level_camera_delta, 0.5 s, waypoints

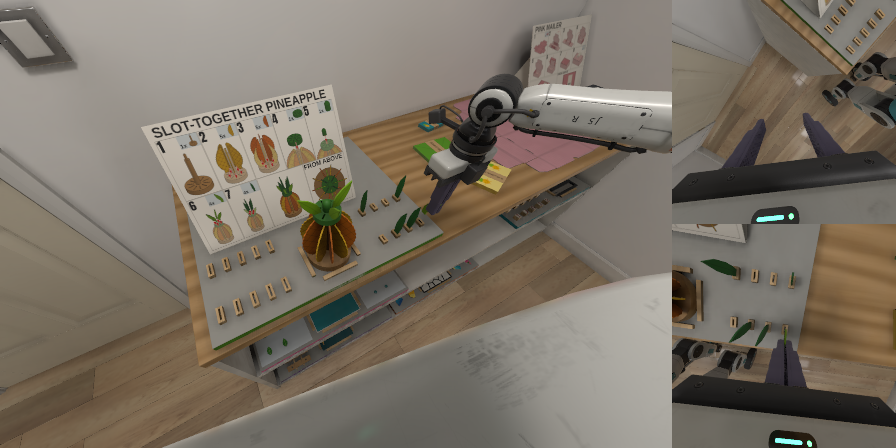R 238 430 387, -3 100 5, 88 0 47, 2. L -553 199 99, 0 100 0, 96 0 -29, 70. Base. Head -18 52. Camera 532, 0 79 62, 100 0 0

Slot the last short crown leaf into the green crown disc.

R450370490499432498498 L500500500 B500500500
